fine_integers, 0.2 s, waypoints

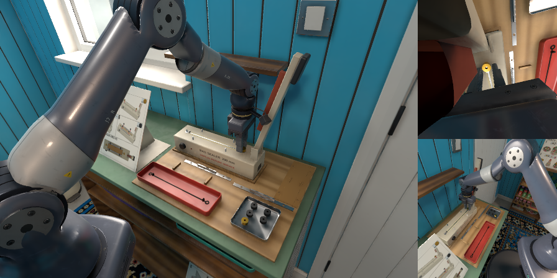R 467 -386 103, 0 0 -100, -87 49 0, 24. Base. Camera -168 -311 600, 81 4 -59, 1 -100 -6
46707,-38622,10329,15824,-27118,-21,2385,0,0,0

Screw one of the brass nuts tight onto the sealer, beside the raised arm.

46676,-38559,10321,15810,-27121,-40,2772,23,35,0
